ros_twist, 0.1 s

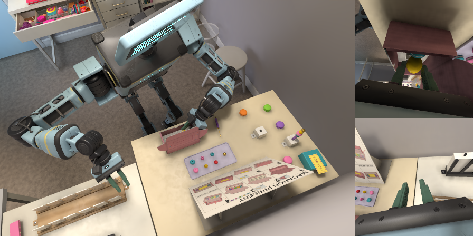R 531 -380 961, 73 1 -68, 0 -100 -2, 28. L 434 -12 803, -10 -68 -73, 96 -27 12, 36. Base. Camera 800 -256 1752, -42 24 -87, 58 81 -6

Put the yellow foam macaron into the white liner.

right_twist: {linear: {x: 0.000, y: 0.000, z: 0.000}, angular: {x: 0.00, y: 0.00, z: 0.00}}
right_gripper: {position: 0.028}
left_twist: {linear: {x: 0.005, y: -0.002, z: -0.057}, angular: {x: 0.00, y: 0.00, z: 0.00}}
left_gripper: {position: 0.036}
cmd_vel: {linear: {x: 0.000, y: 0.000}, angular: {z: 0.00}}
